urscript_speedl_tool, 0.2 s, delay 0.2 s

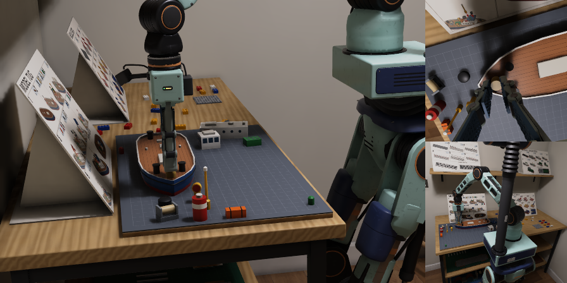R -102 420 1336, 0 100 0, -15 0 99, 18. Base. Camera 1321, -1 28 96, 100 4 0

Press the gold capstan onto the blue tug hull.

speedl(in_tool([0.001, 0.000, -0.030, 0.00, 0.00, 0.00]), a=5)
rq_move(255)
set_base([0.000, 0.000, 0.00])
